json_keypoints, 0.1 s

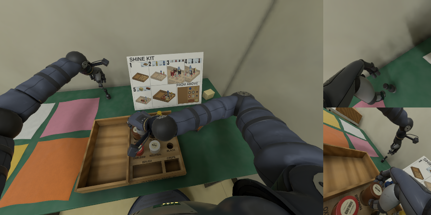R 408 36 88, 20 13 -97, 79 56 24, 42, tips 15 15 124, 24 72 125, 6 72 125, -10 43 56, -22 42 51. L 750 211 117, 0 0 -100, -100 0 0, 43, tips 15 -18 125, 24 -76 125, 6 -75 125, -10 -40 67, -21 -40 59. Base. Head -12 49. Camera 127 -16 540, 65 -14 -75, -21 -98 0
{"right": {"points": [384.3, 20.2, 204.3, 383.6, 18.9, 80.4, 432.6, 53.6, 95.2], "thumb": [14.9, 15.4, 124.3], "index": [24.0, 72.0, 125.5], "middle": [5.8, 72.3, 124.8], "ring": [-9.8, 42.9, 55.7], "little": [-21.7, 41.7, 50.7]}, "left": {"points": [750.1, 211.6, 237.2, 718.7, 211.5, 117.3, 781.3, 211.3, 117.2], "thumb": [14.7, -17.8, 124.7], "index": [23.9, -75.5, 125.1], "middle": [6.5, -75.3, 125.1], "ring": [-9.9, -40.1, 66.5], "little": [-21.5, -39.6, 59.2]}, "base": [0.0, 0.0, 0.000], "head": [-0.213, 0.849]}

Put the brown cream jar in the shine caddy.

{"right": {"points": [384.2, 20.3, 202.5, 389.2, 23.1, 80.3, 426.7, 49.7, 91.7], "thumb": [15.8, 30.9, 122.2], "index": [23.2, 64.9, 124.3], "middle": [5.6, 65.3, 122.8], "ring": [-10.0, 43.2, 55.6], "little": [-21.2, 41.5, 51.4]}, "left": {"points": [749.9, 211.5, 237.1, 718.7, 211.3, 117.1, 781.3, 211.3, 117.1], "thumb": [14.5, -17.9, 124.7], "index": [23.8, -74.7, 125.6], "middle": [6.5, -74.7, 125.6], "ring": [-9.9, -40.2, 66.8], "little": [-20.8, -39.2, 59.3]}}
